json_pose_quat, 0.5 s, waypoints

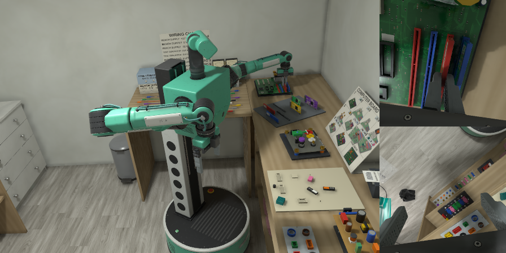R 382 -453 358, 0 0 -100, 0 100 0, 110. L 171 919 53, 0 0 -100, 86 51 0, 6. Base. Camera 932 -1243 1085, -53 68 -51, 82 56 -11
{"right": {"position": [0.382, -0.453, 0.358], "rotation": [0.001, -0.001, -1.000, 0.000], "gripper": 0.110}, "left": {"position": [0.171, 0.919, 0.053], "rotation": [0.000, 0.496, 0.868, -0.001], "gripper": 0.006}, "base": [0.000, 0.000, 0.000]}

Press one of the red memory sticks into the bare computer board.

{"right": {"position": [0.382, -0.455, 0.358]}, "left": {"position": [0.169, 0.917, 0.034], "rotation": [0.002, 0.496, 0.869, -0.001], "gripper": 0.000}}
